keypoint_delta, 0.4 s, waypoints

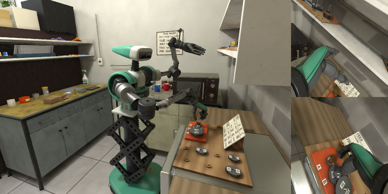R 356 462 1011, -1 100 -1, 98 1 22, 31, tips 15 23 124, 24 70 126, 6 70 125, -10 40 66, -21 39 60. L 399 10 1233, 45 41 -79, -86 -4 -51, 96, tips 15 12 123, 21 -106 124, 4 -106 125, -13 -107 122, -28 -104 102. Base. Camera 1409, -1 28 96, 100 3 0

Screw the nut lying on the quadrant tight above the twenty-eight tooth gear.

R503498511516500481485500522t500500500i500500500m500500500r500500499l499500499 L500500500 B500500500
